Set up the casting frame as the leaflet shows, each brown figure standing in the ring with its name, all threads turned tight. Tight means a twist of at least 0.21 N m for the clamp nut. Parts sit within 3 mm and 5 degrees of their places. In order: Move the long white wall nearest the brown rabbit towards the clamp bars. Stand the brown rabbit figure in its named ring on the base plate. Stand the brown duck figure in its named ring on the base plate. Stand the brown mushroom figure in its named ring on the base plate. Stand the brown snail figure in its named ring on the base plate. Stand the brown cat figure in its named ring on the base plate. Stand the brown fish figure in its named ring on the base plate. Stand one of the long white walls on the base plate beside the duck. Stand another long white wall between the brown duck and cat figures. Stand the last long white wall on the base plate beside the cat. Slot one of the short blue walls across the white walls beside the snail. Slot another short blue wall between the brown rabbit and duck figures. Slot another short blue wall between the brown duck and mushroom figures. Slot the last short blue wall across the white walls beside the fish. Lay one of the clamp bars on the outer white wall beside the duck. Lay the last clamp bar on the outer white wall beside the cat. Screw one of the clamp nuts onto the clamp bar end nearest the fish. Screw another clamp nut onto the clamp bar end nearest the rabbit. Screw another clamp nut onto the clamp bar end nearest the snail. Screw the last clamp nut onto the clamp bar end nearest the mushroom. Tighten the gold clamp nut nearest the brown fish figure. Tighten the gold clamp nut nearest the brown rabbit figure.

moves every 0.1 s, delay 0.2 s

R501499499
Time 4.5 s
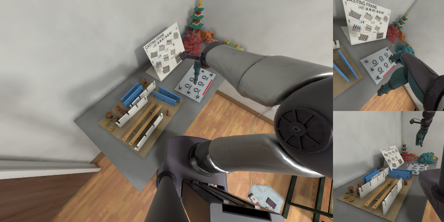C563 R540615365500600500516500599096t515488623i521606624m504606625r487607622l472604602e540525258

hold
Ri501500500r500489501l500498501
Ri502500500m501500500r500458494l502476507
Rm502500500r502436467l506446496
Rm502500500r503448447l507438468
Ri501500500r502475456l504461454
Rl502488462
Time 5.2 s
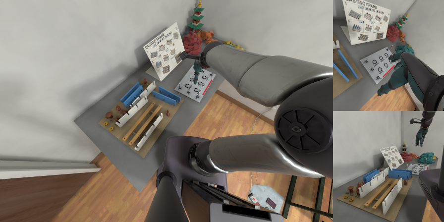C563 R540615365500600500516500599096t515488623i523605624m505606625r488564614l474578609e540525258

hold
Rt500501500i500499500m500499500r500501495l501501494
Rt500512501i500485501m500488500
R500499499i500485501l500500499
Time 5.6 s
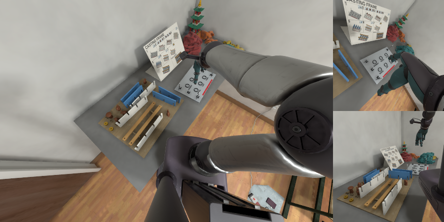C563 R540615365500600500516500599096t515488623i524605624m506606625r490539571l479539562e540525258

R500498499t500515501i500487500m500488500
Rt500513500i500489500m500488500
Rt500513500i500488500m500488500
R501499499t500513500i500488500m500488500
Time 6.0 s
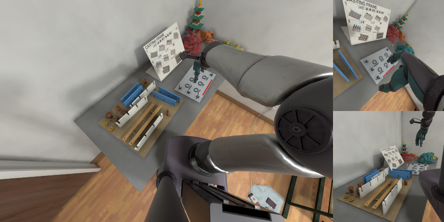C563 R540615365500600500516500599077t515500624i524590625m506594625r490540567l479539560e540525257

Rt500511500i500495500m500488500
Rt500503500i500495500m500495500
Rt500502500m500495500
Rt500499500i500499500m500499500
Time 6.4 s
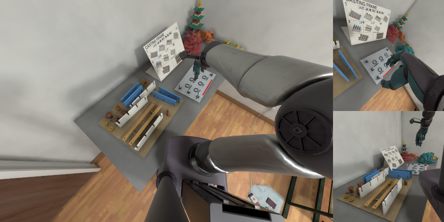C563 R540615365500600500516500599048t515516624i524577625m506580625r490540566l479539560e540525257

Rt501512498i500495499m500493498r500500498l500500499
R501499498t500503500i500499500m500498500r500500499l501500500
Rt501513498i499492499m500493499r500500498l500500499
Rt499496501i500501501m500502501r500500501l500500501
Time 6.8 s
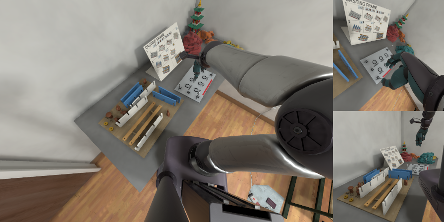C563 R540615365500600500516500599036t515522624i524573625m506573624r490540566l478539559e540525257

Ri500502500
R501500499
Rt500497500
hold
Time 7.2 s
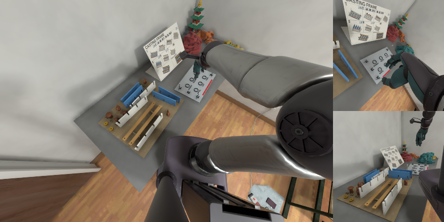C563 R540615365500600500516500599037t515521624i523573625m506573625r490540566l478539560e540525257

B500500501
B501498505
B503495514
B504491524
B506488534
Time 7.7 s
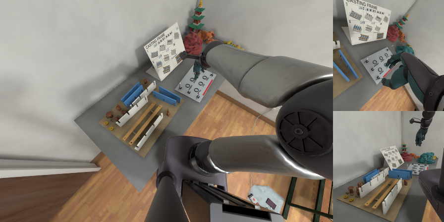C563 R540615365500600500516500599039t515520624i523574625m506574625r490540566l478539560e540525257

B508485543
B510482551
B511479558
B513477565
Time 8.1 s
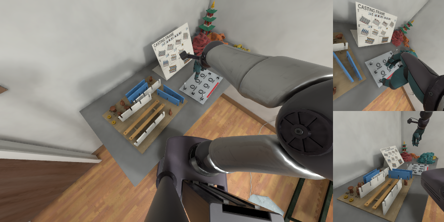C563 R540615365500600500516500599039t515520624i523574625m506574625r490540566l478539560e540525257

B514476571
B515474575
B515473579
B516472581
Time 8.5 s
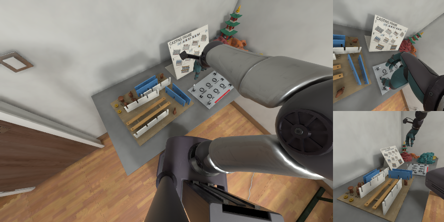C563 R540615365500600500516500599039t515520624i523574625m506574625r490540566l478539560e539525257

B517472582
B517472582
B516472581
B515473579
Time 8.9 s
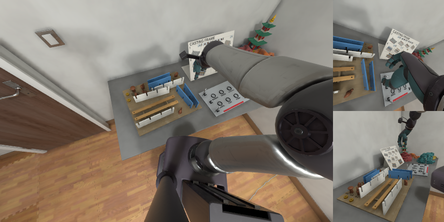C563 R540615365500600500516500599039t515520624i523574625m506574625r490540566l478539560e539525257

B515474575
B514475570
B513477564
B511480558
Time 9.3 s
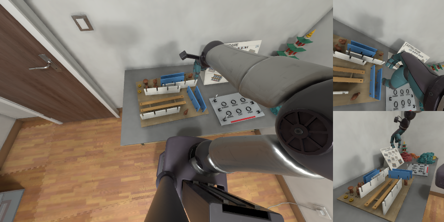C563 R540615365500600500516500599039t515520624i523574625m506574625r490540566l478539560e539525257

B509483551
B508486542
B506488533
B504491524
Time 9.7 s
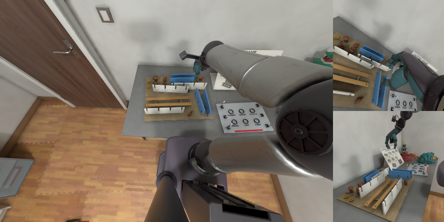C563 R540615365500600500516500599039t515520624i523574625m506574625r490540566l478539560e540525257

B502495514
hold
hold
hold
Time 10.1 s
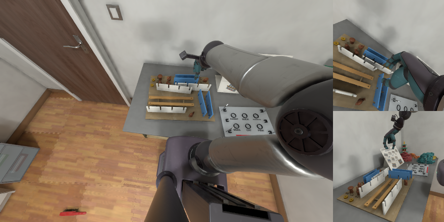C563 R540615365500600500516500599039t515520624i523574625m506574625r490540566l478539560e540525257

hold
hold
R500499500
R498499504499501500500
R495498510498502499500
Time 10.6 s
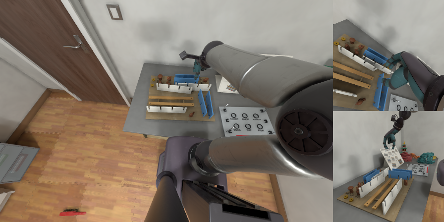C563 R540615365500600500516500599039t515520624i523574625m506574625r490540566l478539560e540525257

R490497518496503498500
R485496526495505497500
R479496533494507496500
R474497540494509495500e480507548
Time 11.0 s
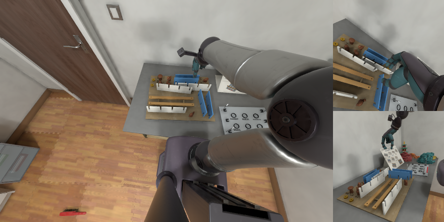C563 R538614368501600497518503598039t515520624i523574625m506574625r490540566l478539560e539525260

R468499544495511494500e477511554
R463502547496513493500e475515558
R460505548497515493500e473520560
R457508547498516493500e471525560
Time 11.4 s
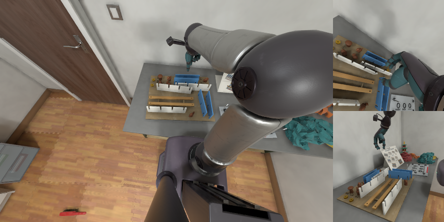C563 R532613379505599491526508596039t515520624i523574625m506574625r490540566l478539560e533526274

R457510545500517494500e471529558
R458512541501518495500e472532554
R461514536503518496500e474534549
R465515530504517496500e477534543
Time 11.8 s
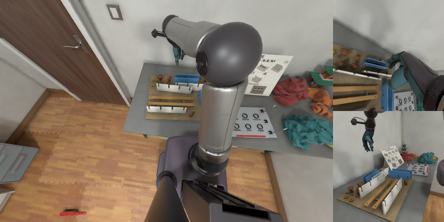C563 R517616396511598486545508589039t515520624i523574625m506574625r490540566l478539560e525533293

R470514524504515497500e481531536
R477512519504512498500e484527529
R483509513503510498500e488522522
R490506508503507499500
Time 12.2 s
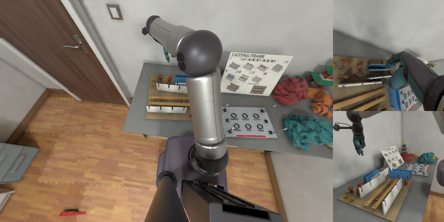C563 R506620406513598487560503580039t515520624i523574625m506574625r490540566l478539560e518544307

R495503503
R498501501501501500500
hold
hold
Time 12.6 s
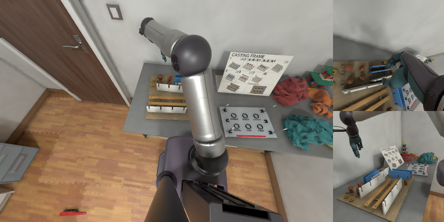C563 R503623409513598488566500575039t515520624i523574625m506574625r490540566l478539560e515549313

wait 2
R501501498
R501506498e500508501
R501515498e500517501
R501524499e500525501
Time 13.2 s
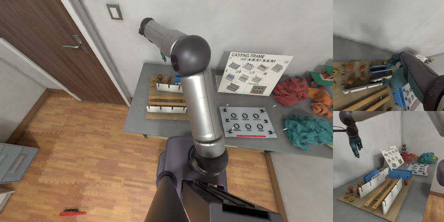C563 R503623409513598488566500575039t515520624i523574625m506574625r490540566l478539560e515549313

R501532499e499530502
R501533499e499531502
R501532499e499531501
R501529499e499530501
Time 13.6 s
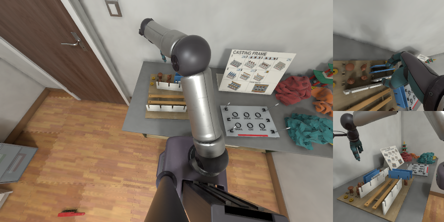C563 R503624409513598488566500575039t515520624i523574625m506574625r490540566l478539560e515549313

R501527498e499529501
R501526498e499529501
R501527499e500529501
R501525499e500529501
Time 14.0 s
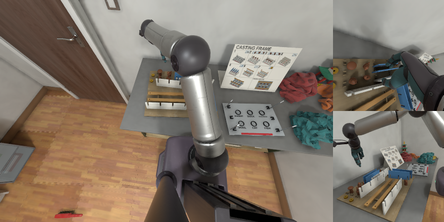C563 R503625409513598488566500575039t515520624i523574625m506574625r490540566l478539560e515549313

R501519499e500526500
hold
hold
hold
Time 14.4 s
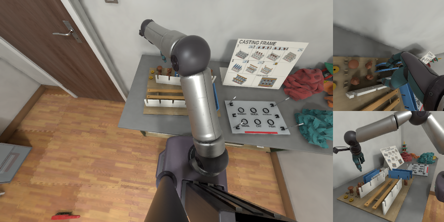C563 R503624409513598488566500575039t515520624i523574625m506574625r490540566l478539560e515549313

hold
hold
hold
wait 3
R501501498
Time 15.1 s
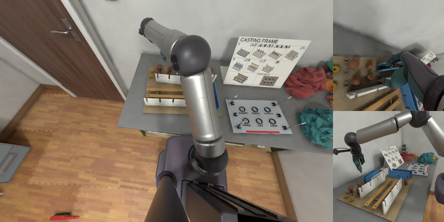C563 R503623409513598488566500575039t515520624i523574625m506574625r490540566l478539560e515549313

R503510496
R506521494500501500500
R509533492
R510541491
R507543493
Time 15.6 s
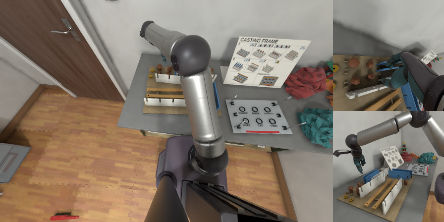C563 R504627408513598488566500575039t515520624i523574625m506574625r490540566l478539560e515549313

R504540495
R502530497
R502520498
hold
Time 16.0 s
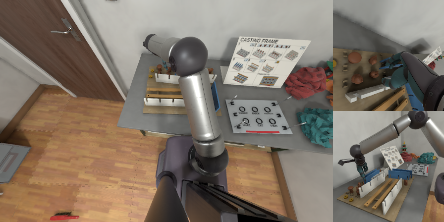C563 R505640406513598488567500574039t515520624i523574625m506574625r490540566l478539560e514551314

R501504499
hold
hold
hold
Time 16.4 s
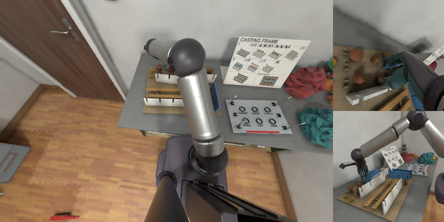C563 R506644406513598488567500574039t515520624i523574625m506574625r490540566l478539560e513552316

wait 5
R503494496501500501500
R506487492502500502500
R512472481504500504500
R519459471506501507500
R523456463508500509500
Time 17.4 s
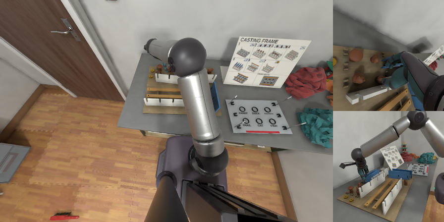C563 R506643405512599489567500575039t515520624i523574625m506574625r490540566l478539560e513551314

R525462461508500509500
R520475468506500507500
R514487478504500505500
R508494488
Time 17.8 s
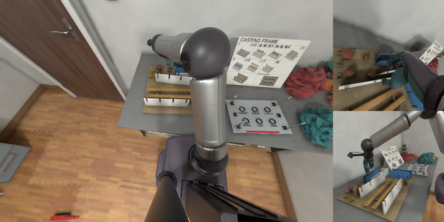C563 R511631396504600497567500574039t515520624i523574625m506574625r490540566l478539560e520538301

hold
R502499497
hold
hold
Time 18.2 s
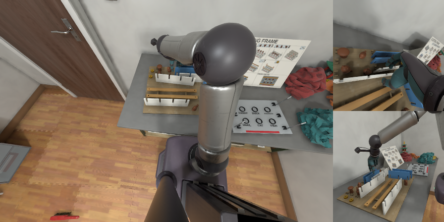C563 R514627391500600500567500575039t515520624i523574625m506574625r490540566l478539560e524534294

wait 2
R501499499500499500500
R500499499500496500500t500505500i500495500m500495500
R499499500500489500500i500490500
R498500500500481500500t500505500i500494500m500495500
R497504501500473501500t500504500i500496500m500495500
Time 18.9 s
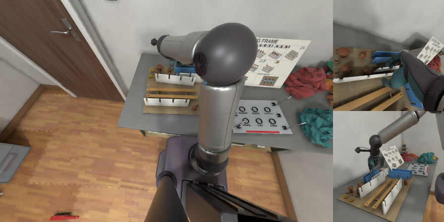C563 R515627391500600500566500575038t515520624i523573625m506573625r490540566l478539560e524534294

R495510501501467501500t500504500i500498500m500495500
R495522501501466501500
R496531501501469500500t500503500
R497532501500477500500t501515496i499493498m500493497r500500498l501500498
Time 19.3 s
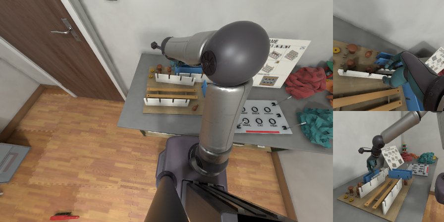C563 R513629391500600500545500589025t515526624i523566625m506566625r490540566l478539560e528533293

R498525500500486500500t500505499i500498500m500497499r500500499l501500499
R500515499t501513496i499493498m500494497r500500497l501500498
Rt499493502i501504501m500504502r500500501l500500501
hold
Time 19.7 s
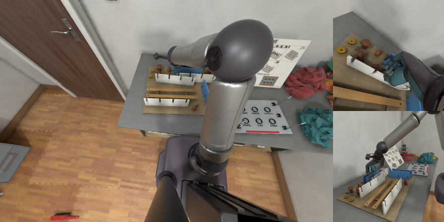C563 R512638392500600500518500598009t516536622i523561624m506560624r490540565l479539559e531534296

hold
hold
hold
hold
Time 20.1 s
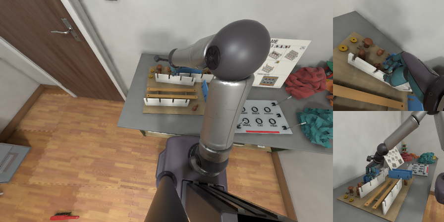C563 R512640392500600500516500599018t515531624i524564625m506564625r490540566l479539559e530534297

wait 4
R500502499500499500500
R499507498
R499515498e497505508
R500521498501499500500
R500521499
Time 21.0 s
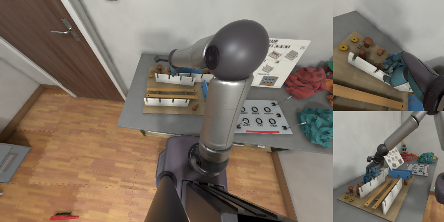C563 R512641392500600500516500599020t515530624i524564625m506564625r490540566l479539560e530534297

R501517499
hold
hold
hold
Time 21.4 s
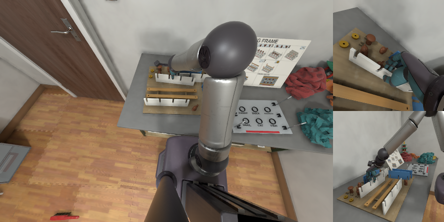C563 R512647392500600500515500599020t515530624i524564625m506564625r490540566l479539560e528536300

Rt500505500i500496500m500495500
hold
Rt500505500i500496500m500495500
Rt500504500i500495500m500494500
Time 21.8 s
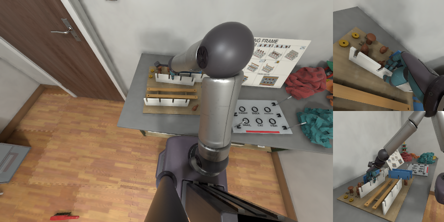C563 R512648392500600501515499599016t515532624i524563625m506562626r490540566l479539560e527537301

Rt500504500m500495500
Rt500504500i500495500m500494500
Rt500499500i500495500m500499499
Ri500495500
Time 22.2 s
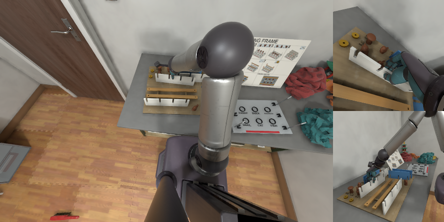C563 R512648392500600501515499599006t515536625i524557625m506556626r490540566l479539560e527537301

Rt501505498i499499499m500497498
Rt501512497i499498499m500494498r500500498l500500499
Rt501516495i499497498m500493498r500500497l501500497
Rt501515495i499495498m500493497
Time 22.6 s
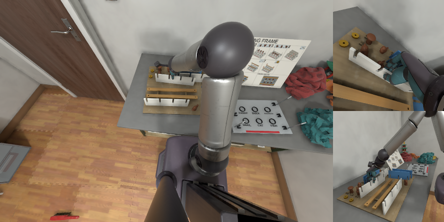C563 R512648392500600501515499599005t515535625i524555626m506555625r490540566l479539560e527537301

Rm499492497r500500497l501501497
Rm499492496r500500497l501500498
Rl500500498
Rr500500497l500500498
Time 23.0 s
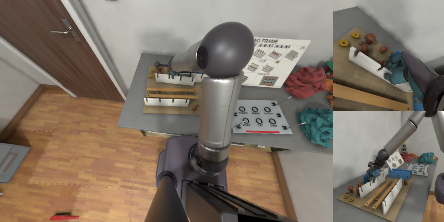C563 R512648392500600501515499599003t515537624i524555625m506555626r490540563l479540556e527537301

hold
Rr500501497l500501498
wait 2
R500492499r500501498l500501498
R500484497
R500474490500498501500
